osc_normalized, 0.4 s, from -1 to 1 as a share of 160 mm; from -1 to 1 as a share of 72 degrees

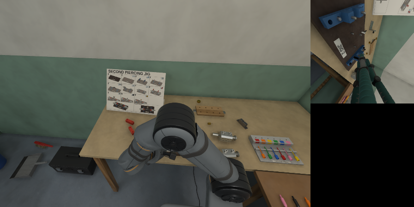R 439 135 102, 69 -47 -55, 72 54 43, 15. Base. Camera 24 177 712, 75 7 -66, 9 -100 0

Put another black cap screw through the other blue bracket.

[-0.088, 0.587, -0.018, -0.129, -0.229, 0.231, 1.00, 0.000, 0.000, 0.000]
